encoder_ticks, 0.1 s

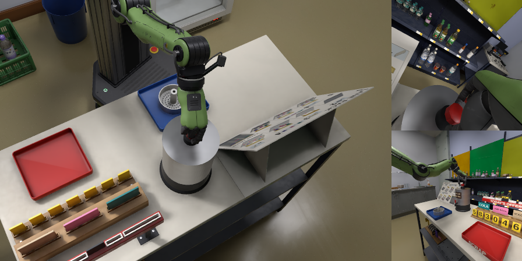R joints 46 27 66 -83 23, 651 -457 1115, -5 -7 -100, 78 -63 0, 23, tips 15 22 124, 15 74 126, 7 45 64, -10 42 56. Torso joints 863. Base. Camera 919 -890 2058, -24 41 -88, 76 64 9
2573,2356,2804,1108,2306,23,15,22,124,15,74,126,7,45,64,-10,42,56,863,0,0,2048

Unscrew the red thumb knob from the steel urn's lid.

2526,2372,2866,1097,2639,23,16,21,124,15,73,125,7,43,72,-10,42,61,863,0,0,2048
